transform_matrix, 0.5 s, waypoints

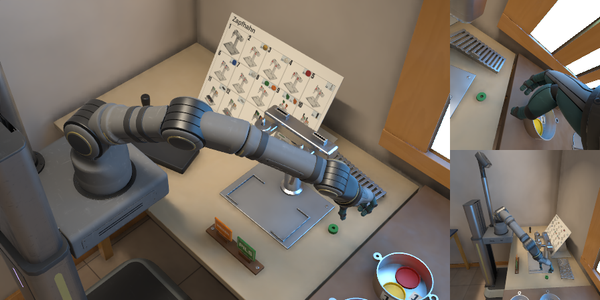R 421 -473 151, -2 4 -100, 92 -39 -4, 38, tips 13 14 104, 20 65 105, 6 64 105. Base. Camera -340 -810 1198, 48 48 -73, 72 -70 1
matrix: 0.392 0.920 -0.022 0.421 0.919 -0.391 0.042 -0.473 0.030 -0.037 -0.999 0.151; gripper: 0.038; thumb: 0.013 0.014 0.104; index: 0.020 0.065 0.105; middle: 0.006 0.064 0.105
base: 0.000 0.000 0.000

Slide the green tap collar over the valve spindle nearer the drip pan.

matrix: 0.013 1.000 -0.003 0.448 1.000 -0.013 -0.004 -0.421 -0.004 -0.003 -1.000 0.038; thumb: 0.013 0.015 0.104
